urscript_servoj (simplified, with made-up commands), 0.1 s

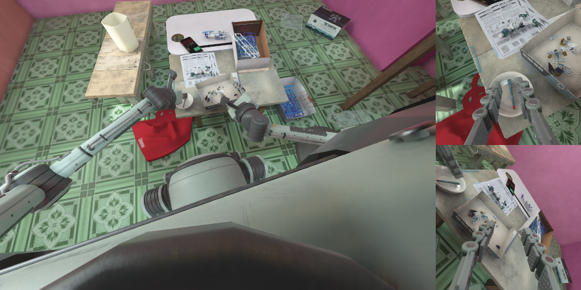R joints -1 49 -50 127 -38 -61 42, 492 -187 169, 92 -2 -39, 24 -77 59, 50. L joints 35 26 -66 92 15 -51 44, 617 1 77, 62 -29 -73, -41 -91 2, 26. Torso joints 27. Camera 121 -17 627, 34 -11 -93, -31 -95 0
right: servoj([-0.0184, 0.8535, -0.8804, 2.2135, -0.6689, -1.0654, 0.7408])
right: rq_move(145)
left: servoj([0.6183, 0.4481, -1.1581, 1.6060, 0.2569, -0.8960, 0.7712])
left: rq_move(199)
set_torso([0.027])

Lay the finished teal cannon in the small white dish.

left: servoj([0.6410, 0.5032, -1.1481, 1.7437, 0.2921, -0.9923, 0.7841])
left: rq_move(124)
